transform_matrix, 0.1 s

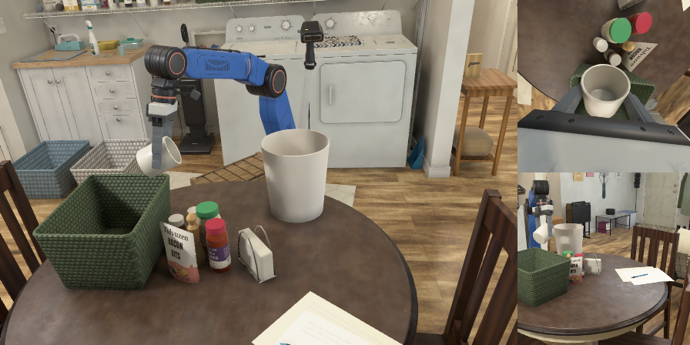R 471 -759 1046, 5 -26 -96, 75 -63 21, 85. Camera 1513 -1190 1542, -71 53 -46, 62 78 -7
matrix: 0.665 0.745 0.051 0.471 0.729 -0.633 -0.261 -0.759 -0.162 0.211 -0.964 1.046; gripper: 0.085

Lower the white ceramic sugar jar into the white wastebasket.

matrix: 0.779 0.622 0.077 0.489 0.622 -0.753 -0.213 -0.705 -0.075 0.213 -0.974 1.059; gripper: 0.075
